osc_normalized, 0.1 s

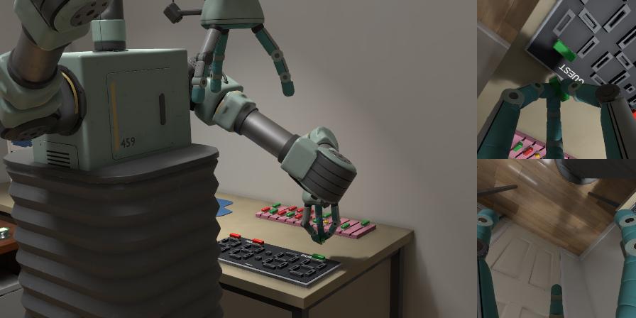R 382 -65 507, 0 0 -100, 0 100 0, 142, tips 0 -82 147, 71 41 147, -71 41 147. L 207 492 74, 1 0 -100, -37 -93 -1, 5, tips 0 14 145, 4 -7 144, -5 -7 143. Base. Camera 948 -781 590, -60 77 -21, 79 61 -3

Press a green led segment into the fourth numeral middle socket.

[-0.001, -0.004, 0.000, 0.000, 0.000, 0.000, -1.00, 0.000, 0.000, 0.000, 0.000, 0.000, 0.000, 0.000, 0.000, 0.000, 0.014, -0.101, -0.012, 0.001, -0.002, 0.102, 0.39, 0.000, 0.000, 0.000, 0.000, 0.000, 0.000, 0.000, 0.000, 0.000, 0.000, 0.000, 0.000]
